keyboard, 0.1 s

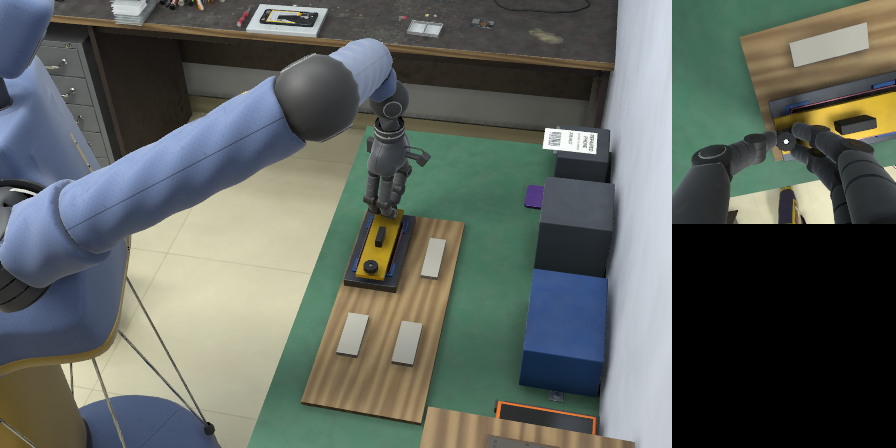R 47 1251 1426, 0 100 1, -52 1 -85, 17, tips 0 -20 176, 15 19 177, -15 20 178. Camera 2140, -4 68 74, 100 5 0

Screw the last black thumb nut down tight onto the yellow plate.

> e10 x15
